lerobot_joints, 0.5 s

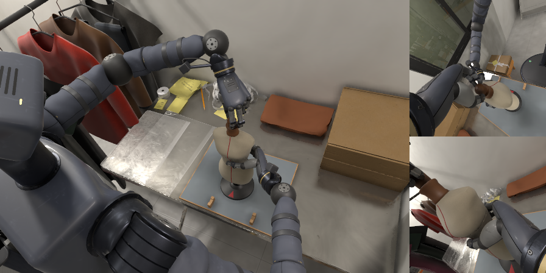R joints 17 45 -39 93 136 -34 -12, 494 -101 231, -19 97 -17, 98 19 1, 70, tips 15 4 124, 21 89 126, 4 88 125, -13 87 121, -28 106 101. L joints 87 6 -76 68 114 -82 -59, 498 -100 395, 0 0 -100, 52 86 0, 25, tips 14 -26 125, 24 -67 125, 5 -67 125, -10 -43 56, -22 -42 51. Torso joints 793. Base. Camera 44 -444 1005, 45 47 -76, 59 -79 -14
{"right_j1.pos": 17.1, "right_j2.pos": 44.5, "right_j3.pos": -39.2, "right_j4.pos": 92.6, "right_j5.pos": 135.8, "right_j6.pos": -34.2, "right_j7.pos": -11.8, "right_grip.pos": 73, "right_thumb_x.pos": 14.7, "right_thumb_y.pos": 3.9, "right_thumb_z.pos": 124.2, "right_index_x.pos": 20.9, "right_index_y.pos": 89.2, "right_index_z.pos": 125.5, "right_middle_x.pos": 4.2, "right_middle_y.pos": 88.1, "right_middle_z.pos": 125.2, "right_ring_x.pos": -12.8, "right_ring_y.pos": 86.6, "right_ring_z.pos": 121.5, "right_little_x.pos": -28.0, "right_little_y.pos": 105.9, "right_little_z.pos": 100.7, "left_j1.pos": 87.1, "left_j2.pos": 5.8, "left_j3.pos": -76.0, "left_j4.pos": 68.0, "left_j5.pos": 113.9, "left_j6.pos": -82.4, "left_j7.pos": -58.7, "left_grip.pos": 26, "left_thumb_x.pos": 14.3, "left_thumb_y.pos": -26.4, "left_thumb_z.pos": 124.5, "left_index_x.pos": 24.4, "left_index_y.pos": -66.7, "left_index_z.pos": 125.1, "left_middle_x.pos": 5.2, "left_middle_y.pos": -66.5, "left_middle_z.pos": 125.4, "left_ring_x.pos": -9.8, "left_ring_y.pos": -42.9, "left_ring_z.pos": 55.8, "left_little_x.pos": -21.8, "left_little_y.pos": -42.0, "left_little_z.pos": 50.7, "t1.pos": 793.0, "forward.pos": 0.0, "left.pos": 0.0, "turn_left.pos": 0.0}

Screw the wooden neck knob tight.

{"right_j1.pos": 17.2, "right_j2.pos": 44.8, "right_j3.pos": -39.2, "right_j4.pos": 92.8, "right_j5.pos": 135.8, "right_j6.pos": -34.1, "right_j7.pos": -11.5, "right_grip.pos": 57, "right_thumb_x.pos": 16.3, "right_thumb_y.pos": 23.8, "right_thumb_z.pos": 123.2, "right_index_x.pos": 20.6, "right_index_y.pos": 79.0, "right_index_z.pos": 125.6, "right_middle_x.pos": 4.6, "right_middle_y.pos": 82.3, "right_middle_z.pos": 124.8, "right_ring_x.pos": -12.7, "right_ring_y.pos": 83.6, "right_ring_z.pos": 121.4, "right_little_x.pos": -27.8, "right_little_y.pos": 105.9, "right_little_z.pos": 100.7, "left_j1.pos": 95.8, "left_j2.pos": 16.8, "left_j3.pos": -88.7, "left_j4.pos": 94.8, "left_j5.pos": 88.6, "left_j6.pos": -56.2, "left_j7.pos": 12.3, "left_grip.pos": 37, "left_thumb_x.pos": 15.3, "left_thumb_y.pos": -21.2, "left_thumb_z.pos": 124.6, "left_index_x.pos": 23.5, "left_index_y.pos": -71.8, "left_index_z.pos": 125.2, "left_middle_x.pos": 6.2, "left_middle_y.pos": -71.7, "left_middle_z.pos": 125.5, "left_ring_x.pos": -9.7, "left_ring_y.pos": -40.5, "left_ring_z.pos": 63.8, "left_little_x.pos": -21.0, "left_little_y.pos": -39.9, "left_little_z.pos": 56.9, "t1.pos": 791.5, "forward.pos": -0.1, "left.pos": 0.0, "turn_left.pos": 0.0}
